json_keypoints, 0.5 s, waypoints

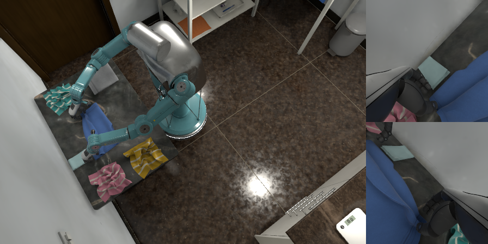R 654 -152 787, -15 0 -99, 99 5 -15, 31, tips 15 24 124, 21 69 125, 4 70 125. L 723 141 789, -15 0 -99, -99 9 15, 31, tips 15 -24 124, 21 -70 125, 4 -70 125. Base. Camera 488 832 2409, -19 -31 -93, -81 58 -3
{"right": {"points": [672.9, -152.5, 905.9, 629.5, -153.5, 791.2, 679.3, -150.8, 783.4], "thumb": [15.3, 24.1, 124.1], "index": [20.9, 69.4, 125.1], "middle": [4.2, 69.9, 125.2]}, "left": {"points": [741.1, 140.4, 908.1, 698.2, 143.2, 793.2, 748.6, 138.7, 785.7], "thumb": [14.9, -23.7, 124.0], "index": [20.8, -69.8, 124.8], "middle": [4.2, -69.7, 125.4]}, "base": [0.0, 0.0, 0.000]}

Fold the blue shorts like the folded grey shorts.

{"right": {"points": [673.9, -151.6, 905.7, 631.1, -152.2, 790.6, 682.7, -149.4, 783.2], "thumb": [15.3, 21.1, 124.2], "index": [20.9, 72.4, 125.1], "middle": [4.3, 72.8, 125.2]}, "left": {"points": [741.1, 141.0, 909.8, 699.4, 143.6, 794.4, 749.8, 139.1, 787.4], "thumb": [14.8, -23.8, 124.0], "index": [20.9, -69.3, 124.6], "middle": [4.1, -70.1, 125.5]}}
